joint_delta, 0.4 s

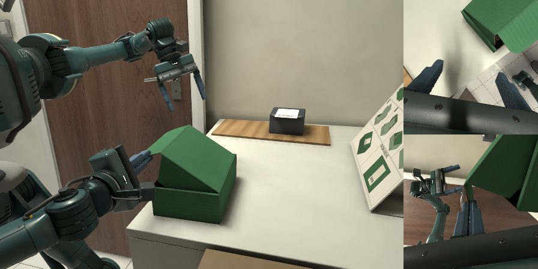R joints 37 41 -54 107 -45 33 -9, 426 13 134, 10 99 2, 33 -1 -94, 1. L joints 105 73 -89 122 -90 80 -6, 438 280 191, 38 -13 -92, -78 -57 -24, 90. Torso joints 345. Base. Camera 692 -508 382, -25 91 -33, 97 25 -3

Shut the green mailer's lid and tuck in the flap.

R509504492500507501530515 L500500500499500500500500 B500500500
